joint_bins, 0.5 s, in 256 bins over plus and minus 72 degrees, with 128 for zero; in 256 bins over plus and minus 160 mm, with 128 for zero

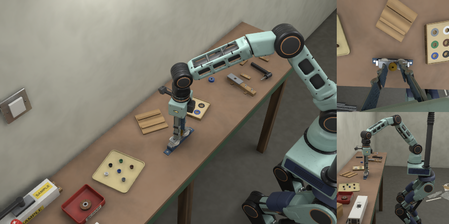R joints -23 36 28 81 -18 67 -148, 450 370 72, 1 0 -100, 37 -93 1, 39. Torso joints 258. Base. Camera -171 1079 1186, 47 -49 -73, -72 -69 0

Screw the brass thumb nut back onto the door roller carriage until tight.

145 137 158 128 107 134 90 73 128 128 128 128
